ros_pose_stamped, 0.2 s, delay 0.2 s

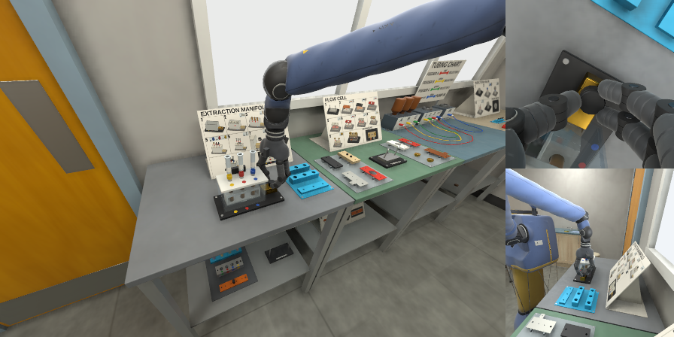R 661 -90 964, -1 0 -100, -70 -72 1, 15, tips 0 -20 176, 15 18 178, -15 18 178. Base. Head -1 34. Camera 144 -6 1376, 82 -2 -57, -2 -100 0
pose: {position: {x: 0.6605, y: -0.0904, z: 0.9639}, orientation: {x: 0.927, y: -0.376, z: -0.003, w: 0.002}}
gripper: {position: 0.0154}
thumb: {thumb_x: 0.0000, thumb_y: -0.0201, thumb_z: 0.1757}
index: {index_x: 0.0152, index_y: 0.0176, index_z: 0.1778}
middle: {middle_x: -0.0152, middle_y: 0.0180, middle_z: 0.1779}
base: {forward: 0.0000, left: 0.0000, turn_left: 0.000}
head: {pan: -0.023, tilt: 0.599}

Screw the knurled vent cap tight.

pose: {position: {x: 0.6609, y: -0.0905, z: 0.9638}, orientation: {x: 0.887, y: -0.462, z: -0.003, w: 0.001}}
gripper: {position: 0.0004}
thumb: {thumb_x: 0.0000, thumb_y: -0.0002, thumb_z: 0.1679}
index: {index_x: 0.0152, index_y: 0.0016, index_z: 0.1718}
middle: {middle_x: -0.0152, middle_y: 0.0005, middle_z: 0.1713}
base: {forward: 0.0000, left: 0.0001, turn_left: 0.000}
head: {pan: -0.022, tilt: 0.599}
